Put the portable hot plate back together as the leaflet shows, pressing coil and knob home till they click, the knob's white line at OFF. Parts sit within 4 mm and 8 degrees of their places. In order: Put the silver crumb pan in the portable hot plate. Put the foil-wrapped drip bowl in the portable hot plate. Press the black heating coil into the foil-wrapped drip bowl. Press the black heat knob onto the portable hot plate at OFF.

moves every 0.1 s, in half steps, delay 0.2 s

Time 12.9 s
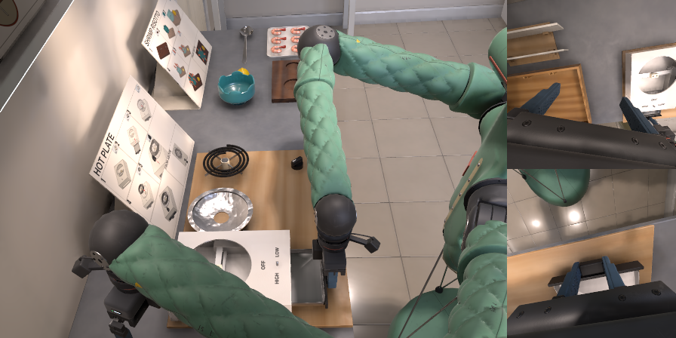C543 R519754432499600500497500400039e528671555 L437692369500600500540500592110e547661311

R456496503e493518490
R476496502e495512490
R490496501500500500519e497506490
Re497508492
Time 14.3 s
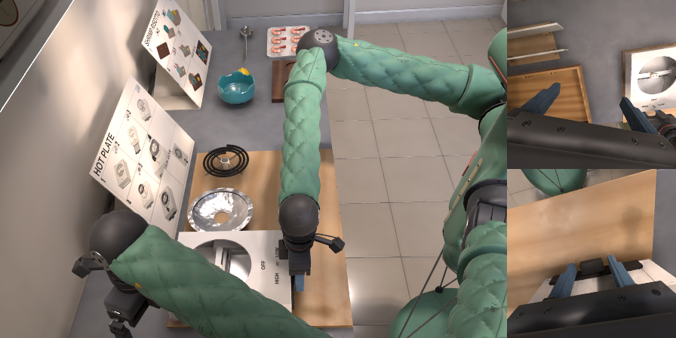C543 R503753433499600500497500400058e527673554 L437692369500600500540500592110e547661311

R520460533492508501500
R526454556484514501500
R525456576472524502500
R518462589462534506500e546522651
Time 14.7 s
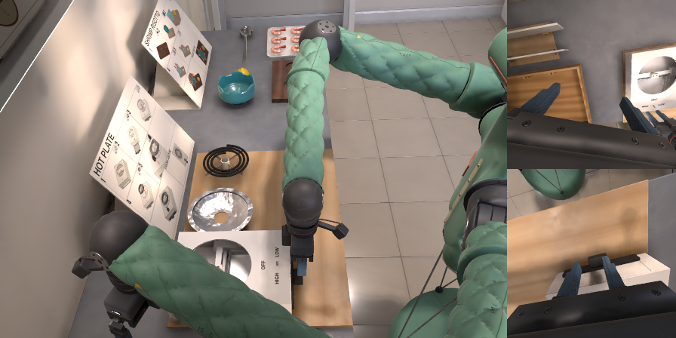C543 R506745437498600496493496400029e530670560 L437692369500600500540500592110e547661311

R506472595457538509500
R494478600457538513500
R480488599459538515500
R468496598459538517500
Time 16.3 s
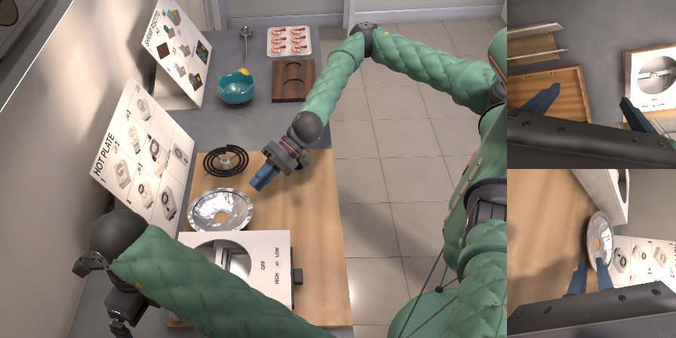C543 R477746502430550449459413471018e575717641 L438692369500600500540500592110e547662310

hold
hold
hold
hold
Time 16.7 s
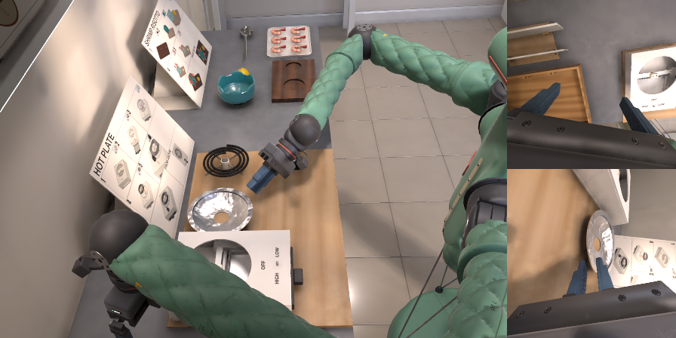C543 R475747501430550450459413471018e574718640 L438692370500600500540500592110e547662311

hold
hold
R502498498
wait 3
R496500498
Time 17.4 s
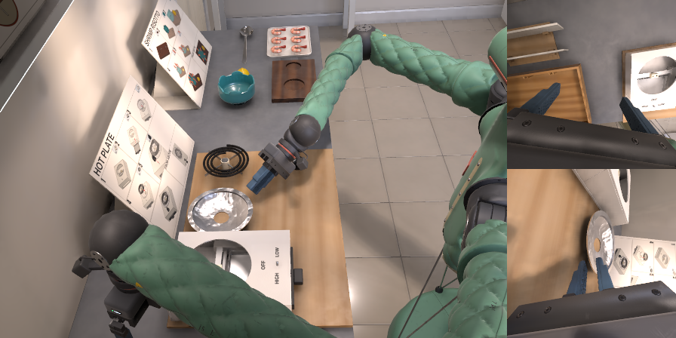C543 R475747501430550450459413471018e573718640 L438692369500600500540500592110e547662310

R489506491
R481512485
R477516482
R475516484
R479514485
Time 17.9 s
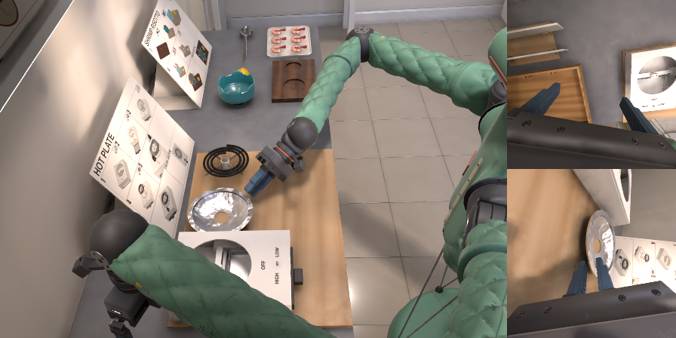C543 R473749499430550450459413471018e571720638 L438692369500600500540500592110e547662310

R485508487
R492504493
R498500498
hold
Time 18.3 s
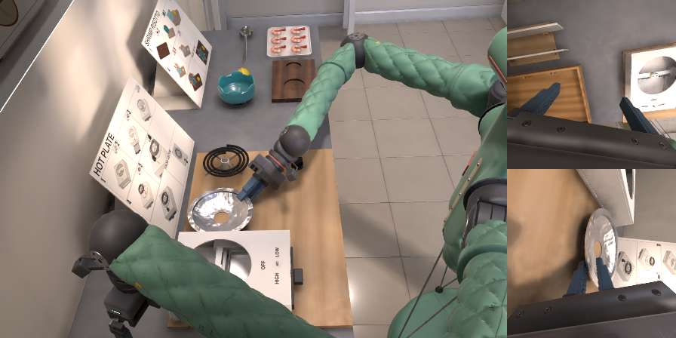C543 R468753496430550450459414471018e567722634 L437692369500600500540500592110e547662310

hold
R502498500498500500492
hold
hold
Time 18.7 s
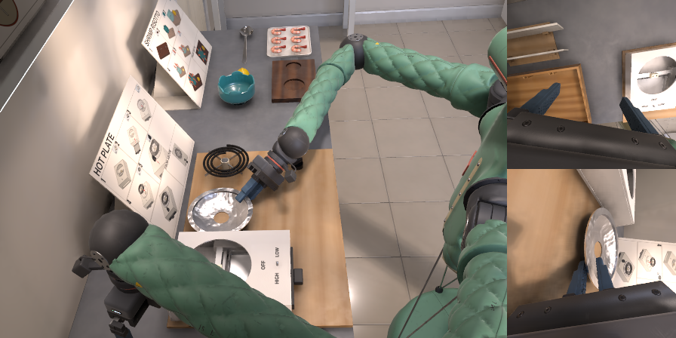C543 R467753495430550450459413471018e566723634 L438692369500600500540500592110e547662310

hold
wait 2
R504496500500500502504
hold
hold
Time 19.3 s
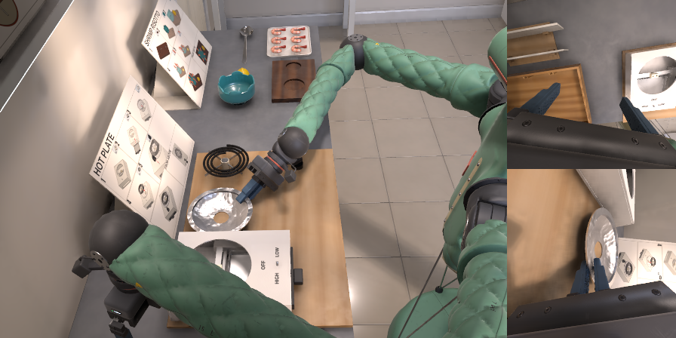C543 R467753495430550449459413471011e566723634 L438692369500600500540500592110e547662310

hold
R502496500500500500495
hold
hold
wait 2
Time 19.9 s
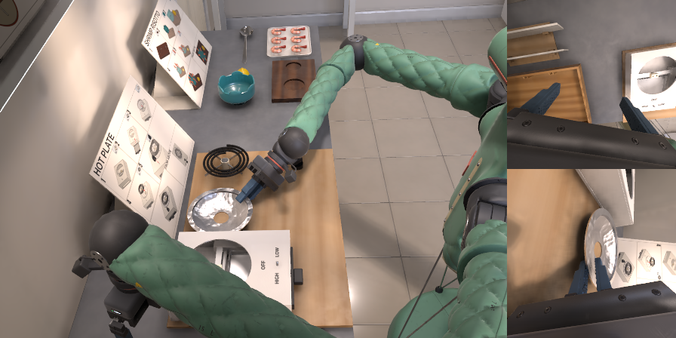C543 R467753495429549449460413471010e567724634 L438692369500600500540500592110e547662310

hold
R498486500e492486495
R494476496
R490464493
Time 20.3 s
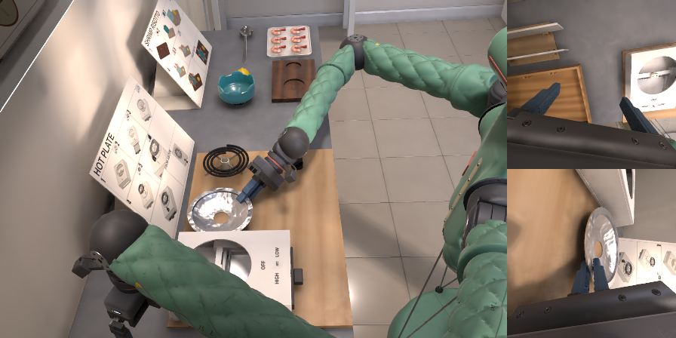C543 R467753495430550449460413471009e566723634 L438692369500600500540500592110e547662310

R491460491
R492454497
R498452504500500500500
R504442504502500498500e492452495
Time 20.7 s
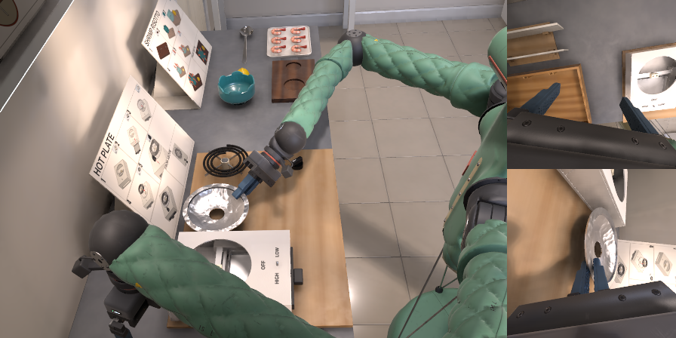C543 R465746494430550449460413471009e564718632 L437692369500600500540500592110e547662310

R510430495e491438491
R514430463502500496500e470442470
R514442435504500494500e451454451
R512458411504500494500e434462430
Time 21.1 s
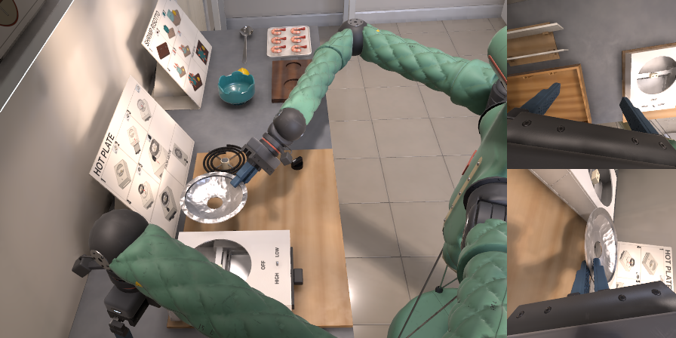C543 R465734493430551450459414470009e564708632 L438692370500600500540500592110e547661310

R508472400504500494500e431466421
R509482396504500494500
R509486394504500494500
R509494396502500494500 L506494502500500502500
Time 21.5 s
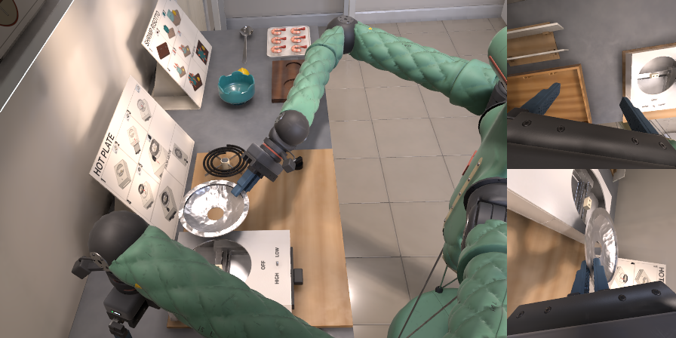C543 R467727474433556452454417467009e553699620 L437693369500600500540500592110e547662310

R507500398502500494500e438486402
R504504406502500496500e448490412
R505506420502500496500e455500419
R505514448
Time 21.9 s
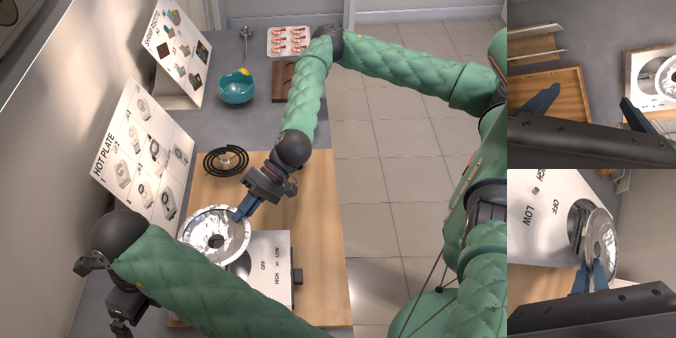C543 R468727452435561454450421465009e540695602 L438692370500600500540500592110e547662310

R504514474
R503510492500500502500
R502502498
hold
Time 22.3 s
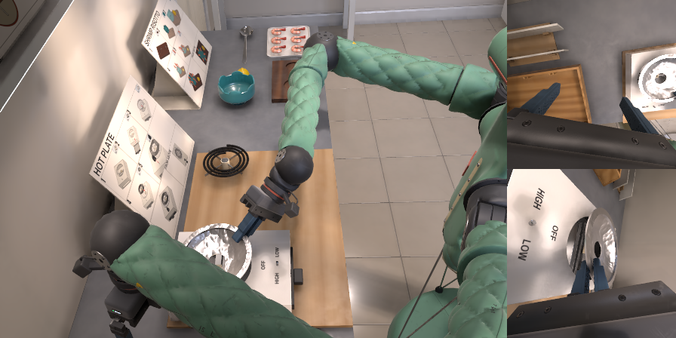C543 R469730443436562454449422464009e534695591 L438692370500600500540500592110e547661310

hold
hold
L502496500
hold
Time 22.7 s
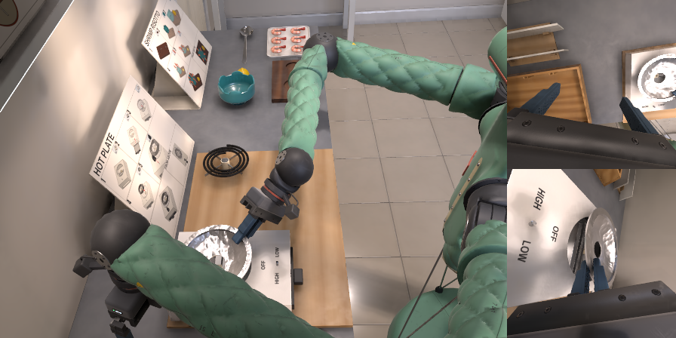C543 R468731442436562454450422464009e534695590 L438692369500600500540500592110e548662310

hold
R504496502
hold
R504496502
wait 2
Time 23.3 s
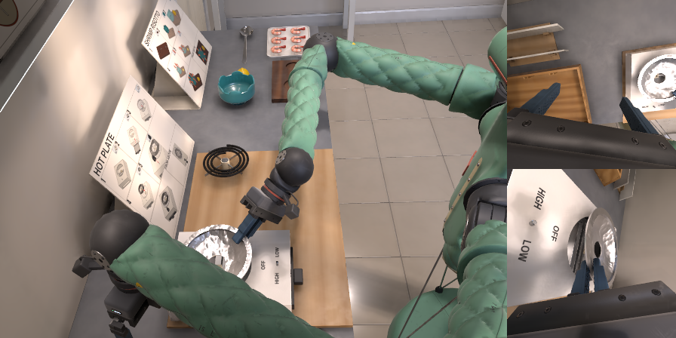C543 R469731443436562454450422464009e534695590 L437692369500600500540500592110e547661310

R502506500498500500500
R502514500496502500500
R500520502
R502520502
R502514500
